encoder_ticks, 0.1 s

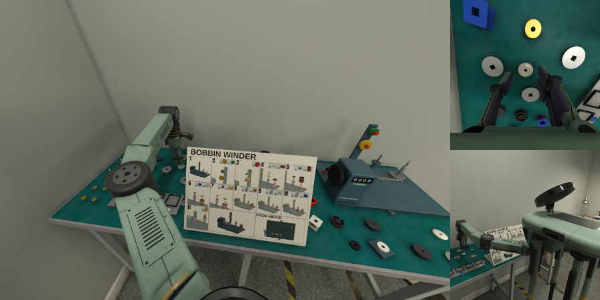R joints -55 96 87 50 88 96 78, 817 332 60, 0 0 -100, -96 -28 0, 48. Torso joints 610. Base. Camera 243 12 556, 80 11 -58, 14 -99 0
1427,3137,3035,2617,3044,3140,2938,48,610,0,0,2048

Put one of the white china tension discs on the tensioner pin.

1424,3127,3039,2623,3048,3130,2935,48,610,0,0,2048
